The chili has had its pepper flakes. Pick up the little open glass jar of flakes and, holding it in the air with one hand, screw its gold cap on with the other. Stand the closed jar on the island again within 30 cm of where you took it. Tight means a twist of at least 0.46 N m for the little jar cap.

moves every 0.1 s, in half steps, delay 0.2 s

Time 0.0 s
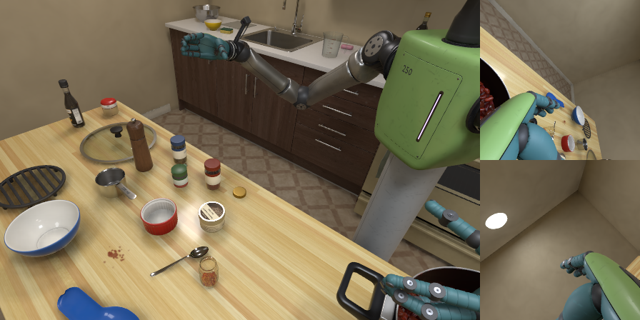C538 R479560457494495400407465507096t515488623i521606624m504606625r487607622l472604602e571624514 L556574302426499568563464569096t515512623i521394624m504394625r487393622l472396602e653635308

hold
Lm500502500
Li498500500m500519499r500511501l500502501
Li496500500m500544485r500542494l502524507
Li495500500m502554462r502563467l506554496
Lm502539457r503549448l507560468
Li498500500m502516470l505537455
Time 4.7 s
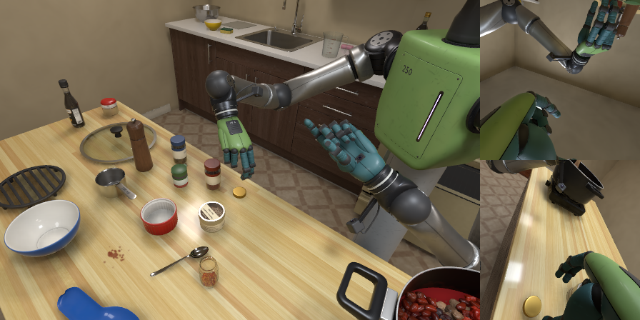C538 R504621398500600500538500408058t515509624i524583626m506582625r490540566l478539559e540607477 L539572362424435490519494402046t515495625i516411626m506457574r490460566l478461560e648650342

Rt500499500i500501500m500502500r500500501
Rt500499500
hold
L498500499501502498500
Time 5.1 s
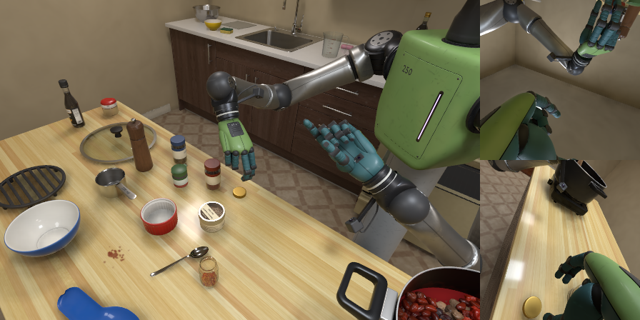C538 R504621397500600500539500408056t515511625i524582626m506583625r490540567l478540559e540607477 L539572362424436490518494402046t515495625i516411626m506457574r490460566l478461560e649650342

Rr500500499 L497498498506502499500
L493494493514500498500e494500501
L488490486525502496500e490500498
L481490479533504494500e485500497
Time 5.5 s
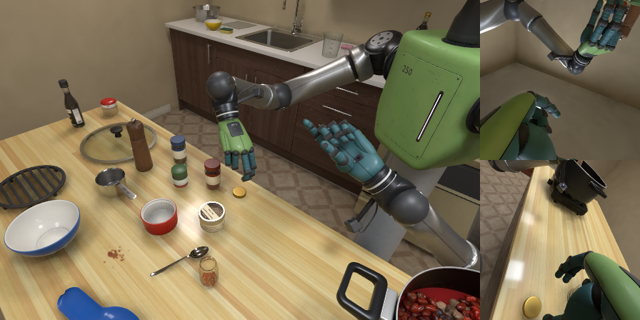C538 R504621397500600500538500408057t515511625i524583626m506583625r490540566l478540559e540607477 L538572362423437487518499402046t515495625i516411626m506457574r490460566l478461560e648650342

L476490476543504494500e481500499
L472490470552506492500e480502501
L467492464560508491500e476500500
L462498461567510491500e473500500
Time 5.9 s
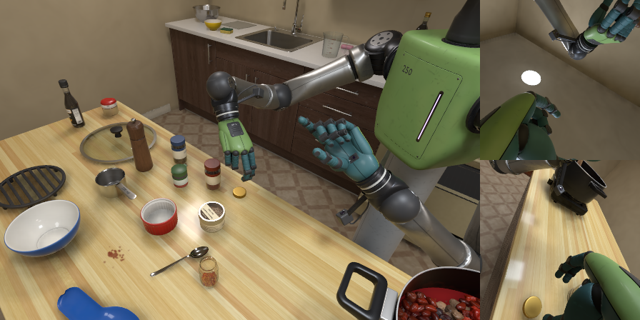C538 R504621397500600500538500408057t515511625i524583626m506583625r490540566l478540559e540607477 L533570355420448471515529405046t515495625i516411626m506457574r490460566l478461560e644650341

L460502457575510491500e470500501
L457510457580512490500e467500501
L455518456586512492500e464498502
L452526457591512493500e462498502
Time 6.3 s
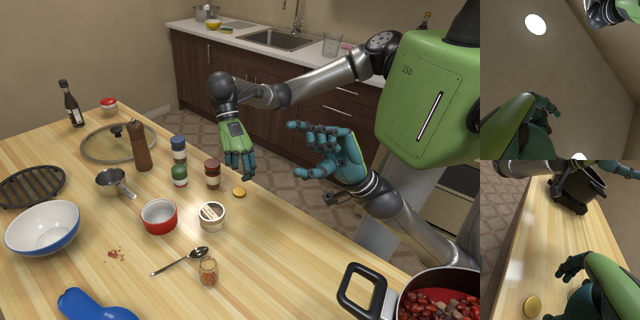C538 R504621397500600500538500408057t515511625i524583626m506583625r490540566l478540559e540607477 L524571346414475457512574434046t515495625i516411626m506457574r490460566l478461560e637650340

L450538460592510494500e460496501
L452546464594508495500e460494498
L453554469594506498500e460494498
L457560474593502500500e458492500
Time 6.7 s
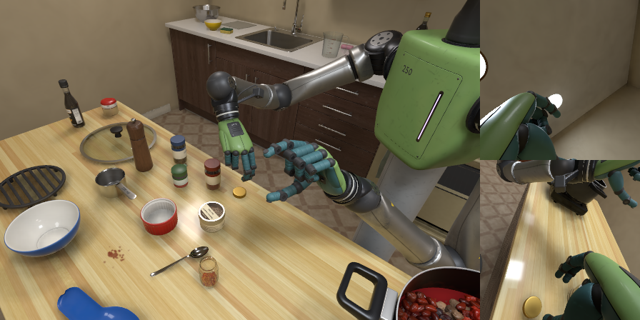C538 R504621397500600500538500408057t515511625i524583626m506583625r490540566l478540559e540607477 L513580337409509459512599496046t515495625i516411626m506457574r490460566l478461560e628649340

L462566481592496498500e457492499
L469570485586490497500e457490499
L475570490580486498500e458490500
L483568496574482499500e461488500
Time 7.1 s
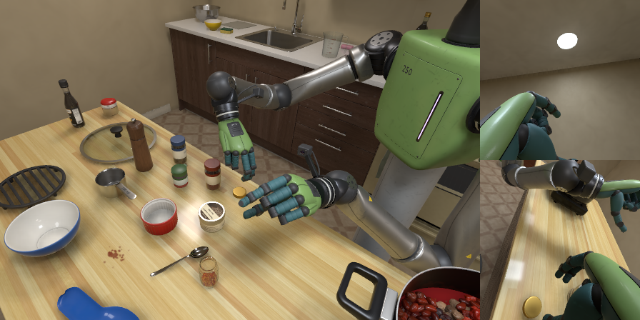C538 R504621397500600500538500408057t515511625i524583626m506583625r490540566l478540559e540607477 L505595333410534472511579560046t515495625i516411626m506457574r490460566l478461560e619647340

L500500500500500500500
L498506499
hold
hold
